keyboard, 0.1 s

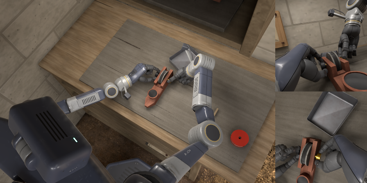R 0 1105 587, -81 55 -19, 37 73 57, 9, tips 15 30 124, 16 65 125, 6 44 72, -10 41 64, -21 39 57. L -70 1105 623, 78 60 15, -40 68 -61, 12, tips 16 -28 124, 15 -65 125, 7 -44 71, -10 -40 63, -21 -40 57. Base. Camera 1165, -13 89 43, 99 14 0

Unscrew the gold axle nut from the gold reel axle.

R> x9 thumb -1 2 0 middle 0 0 -2 ring 0 0 -2 little 0 2 -1 L> x12
